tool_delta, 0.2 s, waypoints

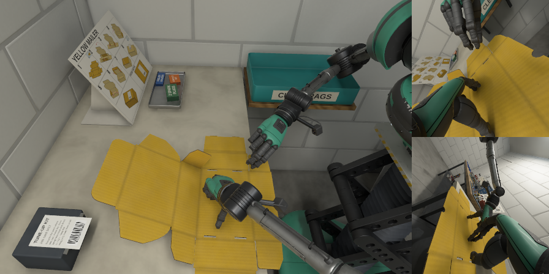R 148 590 525, -60 78 -18, -27 -41 -87, 45, tips 15 17 124, 24 77 125, 6 76 126, -10 40 66, -22 39 60. L 44 657 413, -24 97 3, 3 4 -100, 96, tips 12 12 123, 23 -106 124, 6 -104 125, -10 -41 65, -21 -40 59. Base. Camera 670, 1 69 72, 100 -2 0

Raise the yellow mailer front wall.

R524498489501519516499t499500500m500500500r500500499l500500499 L503503514498501500500t502497501i501502501m500500500r500500500l500500500 B500500500
